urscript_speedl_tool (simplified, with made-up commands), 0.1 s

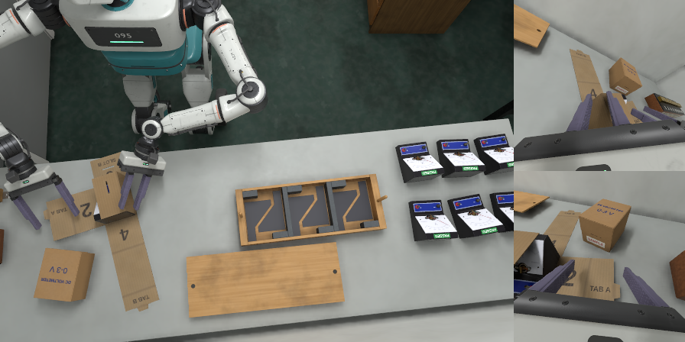R -633 1177 147, 30 64 -71, -94 9 -32, 118. L -390 1133 184, -37 48 -80, -76 -65 -4, 35. Base. Camera 1227, 0 97 25, 100 0 0

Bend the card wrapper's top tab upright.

right: speedl(in_tool([-0.046, 0.080, -0.041, 0.08, 0.00, 0.10]), a=5)
right: rq_move(80)
left: speedl(in_tool([0.000, 0.000, 0.000, 0.00, 0.00, 0.00]), a=5)
left: rq_move(187)
set_base([0.000, 0.000, 0.00])
